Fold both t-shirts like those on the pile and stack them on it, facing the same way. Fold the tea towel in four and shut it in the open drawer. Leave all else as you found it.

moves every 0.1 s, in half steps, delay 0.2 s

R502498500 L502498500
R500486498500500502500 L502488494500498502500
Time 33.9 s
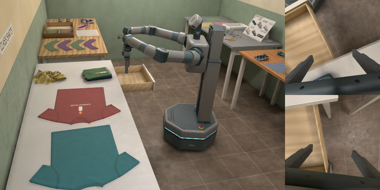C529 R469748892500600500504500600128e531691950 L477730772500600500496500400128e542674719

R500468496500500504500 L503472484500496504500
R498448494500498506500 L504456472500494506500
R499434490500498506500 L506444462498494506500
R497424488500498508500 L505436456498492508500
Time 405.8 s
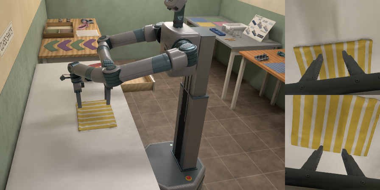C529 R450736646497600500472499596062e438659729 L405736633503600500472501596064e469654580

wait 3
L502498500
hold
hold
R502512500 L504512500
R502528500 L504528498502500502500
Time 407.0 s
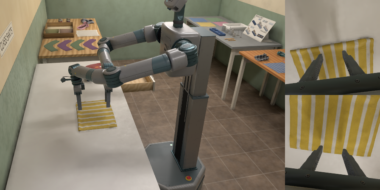C529 R450741645497600500475499597065e440663728 L405741633503600501475500597064e470657582

R502556500 L506556498
R502548500 L504548498
R502530498 L504530498
hold
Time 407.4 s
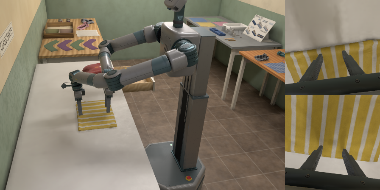C529 R450751645496600499474500597065e441668728 L405751633503600501474500597064e471663585

hold
R502500500
L502498498
hold
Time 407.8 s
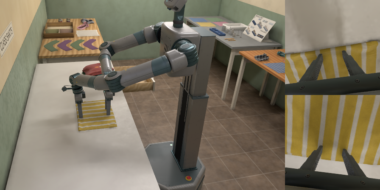C529 R450755645496600499474500597065e442670728 L405756633503600501474500597064e471666586

hold
hold
R500498500 L502498498
hold
hold
L502498498
hold
R502498498
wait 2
R502502500 L502502500
R502504500 L502504500
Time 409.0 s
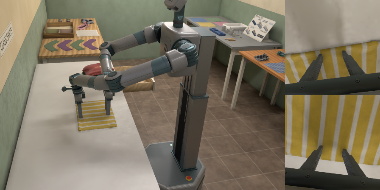C529 R449756645496600499474500597065e442670728 L405756633503600501474500597064e471666586

R502506500 L502508500
R502506500500500500497 L504508500
R502506500 L504508500
R502506500
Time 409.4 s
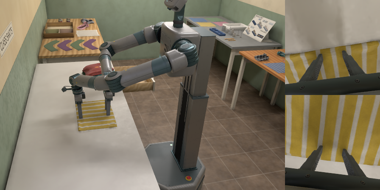C529 R449756645496600499474500597065e442671728 L405756633503600501474500597064e472666586

L504506500
R502506500500500500496 L504506500502500500494
hold
L502504498
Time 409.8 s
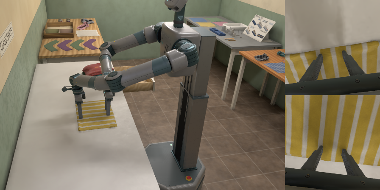C529 R449756645496600499474500597058e443671727 L405756633503600501474500597062e472666586

hold
R502504500500500500495 L502506500500500500494
hold
L504504500
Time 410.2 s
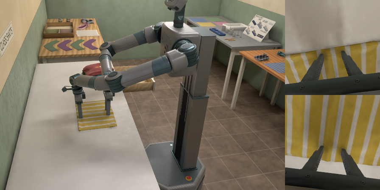C529 R449756645496600499474500597053e442671727 L405756633503600501474500597052e472666586

R502506500
R502506500500500500494 L504504500502500500495
hold
R502504500
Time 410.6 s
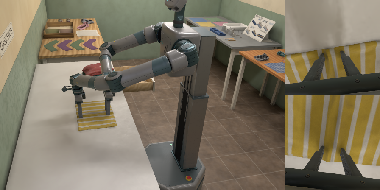C529 R449756644496600499474500597047e442671727 L405756633502600501474500597047e472666586

hold
R502504500500500500494 L504506500500500498494
hold
R502506500 L504504500
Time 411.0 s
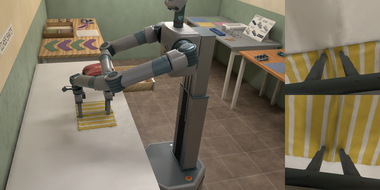C529 R449756644496600499474500596041e442671727 L405756633502600501474500597041e472666586

hold
R502506500500502500495 L504504498502500500495
hold
R502504502 L502506498
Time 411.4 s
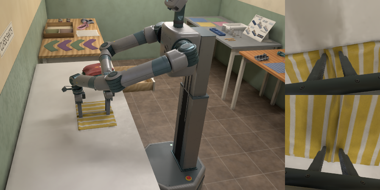C529 R449756644496600499474500596037e442671727 L405756633503600501474500597037e472666586

hold
R502506502500500500495 L504506500500500500495
hold
L504504500
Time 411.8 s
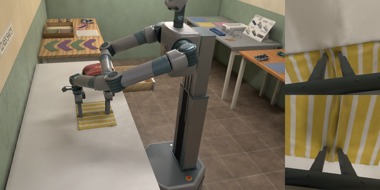C529 R449756644496600499474500597032e443671727 L405756633503600501474499597032e472666586

hold
R502506500500500500494 L504504500500500498494
hold
R502504500 L504506500
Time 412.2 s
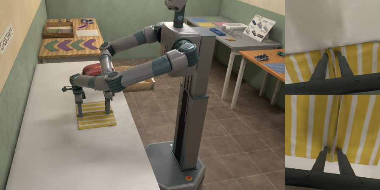C529 R449756644496600499474500597026e443671727 L405756633502600501474500597026e472666586

hold
R502506500500500500494 L504504498502500500495
hold
hold
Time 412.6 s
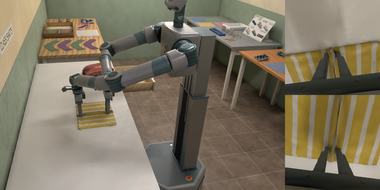C529 R449756644496600499474500597020e443671727 L405756633503600501474500597021e472666586

L504506498
R502504502500500500495 L504506498500500500494
hold
R502506500
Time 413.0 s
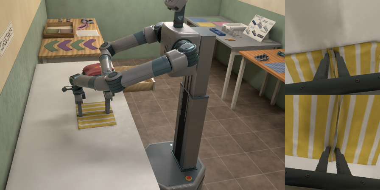C529 R449756644497600499474500597016e443671727 L405756633502600502474499597015e472666586

R502506500
R502506500500500502494 L502504500500500498495
hold
L504506500
hold
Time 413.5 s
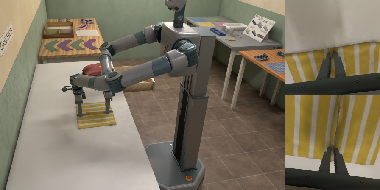C529 R449756644497600499474500597012e443671727 L405756633502600501474499597011e472666586

R502504500500500500496 L504506498500500500496
hold
R502506502
L502504500
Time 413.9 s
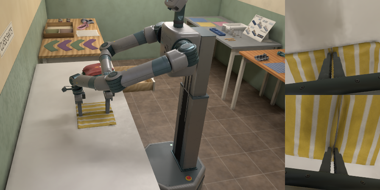C529 R449756644496600499474500596009e443671727 L405756633503600501474499597007e472666586

hold
hold
hold
L504506500
R502504502
hold
R502506502
L502504498
hold
hold
L504506500
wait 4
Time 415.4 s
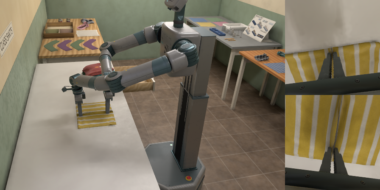C529 R449756644496600499474500596009e443671727 L405756633503600501474500597007e472666586

hold
L502504500
hold
hold
hold
L504506500
hold
hold
hold
L502504500
hold
R502504502
L504506500
R502506502
hold
L502504500
hold
hold
L504506500
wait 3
L502504500
hold
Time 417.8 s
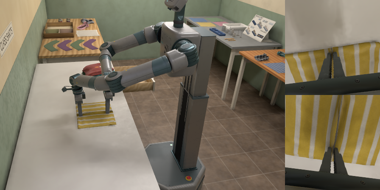C529 R449756644496600499474500596009e443671727 L405756633503600501474500597007e472666586

hold
L504506500
hold
hold
L502504500
hold
hold
L504506500
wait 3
L502504500
hold
hold
L504506500
hold
hold
R502492502 L502492498
R502478502500502498500 L504478498
R502464502 L502464498500500498500
R502454500 L502454498
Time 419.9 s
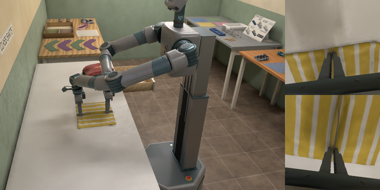C529 R449756644496600499474500596009e443671727 L405756633503600501474500597007e472666586

R504454500 L504452498
R502454500 L504452500
R502456500 L502454500
R502458500 L502458500
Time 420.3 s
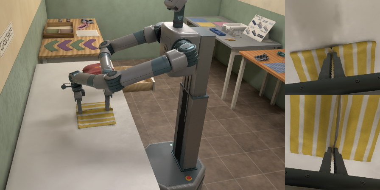C529 R449750645497600499475501597009e441668728 L405750632504600501474500597007e471663584

R502470500 L504470500
hold
hold
L502496498
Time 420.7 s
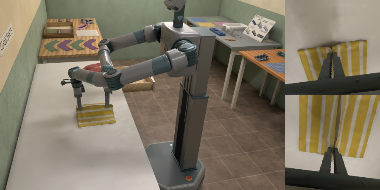C529 R449743645497600499474500597009e440664729 L405744632504600501474500597007e470660582

hold
hold
hold
R502472498 L502472500
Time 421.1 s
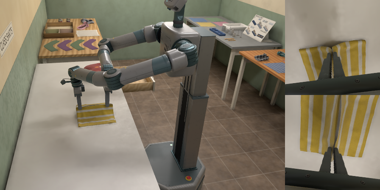C529 R449743645497600499474500597009e440664729 L405743632504600501474500597007e470660582

R502448496502498500500e488466493 L502446500500500502500
R502430496 L502428500
R502430498 L504430498
R504434500 L504434498
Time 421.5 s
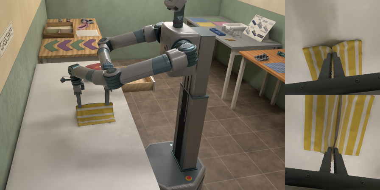C529 R449738644497600499474500597009e439662728 L405738632503600501474500597007e470658581

R502436500 L502438500e492464498
R502438500 L502438500e492462498
R502438500500498500500 L504438498500498500500
R504440502 L506438496500496500500
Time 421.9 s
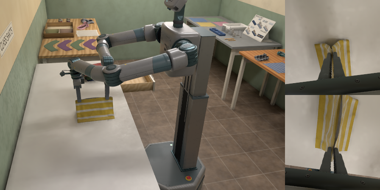C529 R449727644497600499474500596009e437655728 L405727632503600501474500597007e469652578

R504440502500496500500 L508438494500494500500
R506444502500494500500 L508442494500494500500
R506448504500492500500 L508446494500494500500
R506454506500492500500 L510456495500492498500
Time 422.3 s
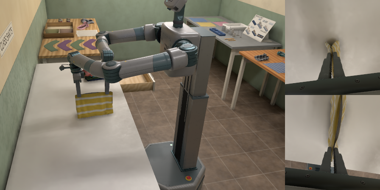C529 R449719645497600499473500596009e436650728 L405719632503600501472500596007e469646576

R506464506500490500500 L510464493500490498500
R508472506500490500500 L513472491500490500500
R510480509500486500500 L517478489500488500500
R511484513500484500500 L521484487500484500500
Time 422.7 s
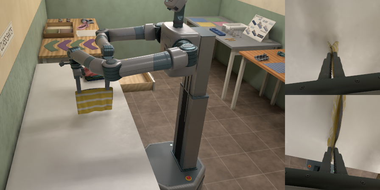C529 R450710646497600499467500594009e435645729 L407710631503600501467500594007e469643574

R511486515500480500500e499482516 L527486486500480500500
R513486519500476500500e501486516 L531488484500476500500
R515486521500472500500e501486520 L535488482500472500500
R517488523500470500500 L541488480500470498500
